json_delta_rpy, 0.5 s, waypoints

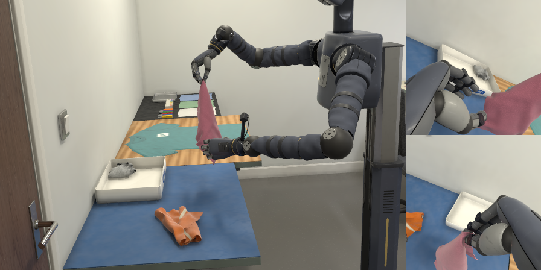R 578 -105 443, -2 38 -93, 100 3 0, 0, tips 15 42 124, 22 52 126, 5 45 124, -12 47 121, -28 49 109. L 541 78 236, 12 -96 -25, -99 -12 0, 35, tips 15 -22 124, 21 -72 125, 4 -71 125, -12 -71 121, -27 -74 109. Base. Camera 556 1844 748, 2 -97 -26, -100 0 -6

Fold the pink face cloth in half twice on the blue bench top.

{"right": {"position": {"x": 0.0, "y": 0.0, "z": 0.1}, "thumb": {"thumb_x": 1.5, "thumb_y": 18.4, "thumb_z": -7.2}, "index": {"index_x": -2.6, "index_y": -14.8, "index_z": -6.2}, "middle": {"middle_x": 0.1, "middle_y": -2.8, "middle_z": -1.5}, "ring": {"ring_x": 0.0, "ring_y": 0.6, "ring_z": -0.1}, "little": {"little_x": 0.1, "little_y": 0.5, "little_z": 0.0}}, "left": {"thumb": {"thumb_x": 0.2, "thumb_y": -0.1, "thumb_z": 0.0}, "index": {"index_x": 0.0, "index_y": 0.1, "index_z": 0.0}, "middle": {"middle_x": -0.1, "middle_y": 0.6, "middle_z": 0.1}, "little": {"little_x": 0.1, "little_y": -0.1, "little_z": 0.0}}}
